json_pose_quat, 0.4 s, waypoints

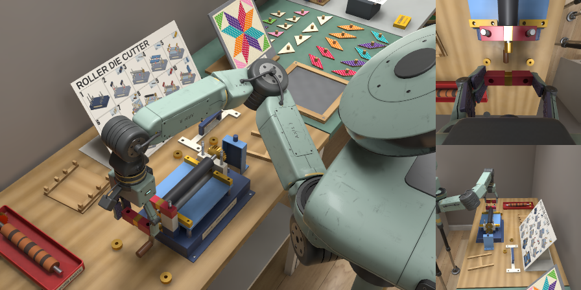R 592 157 157, 1 0 -100, -100 1 -1, 83. Base. Camera 58 607 1022, 42 -60 -68, -81 -58 1
{"arm": {"position": [0.592, 0.157, 0.157], "rotation": [0.004, -0.704, 0.710, -0.001], "gripper": 0.083}, "base": [0.000, 0.000, 0.000]}

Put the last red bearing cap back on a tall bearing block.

{"arm": {"position": [0.591, 0.026, 0.216], "rotation": [-0.001, -0.704, 0.710, -0.002], "gripper": 0.075}}
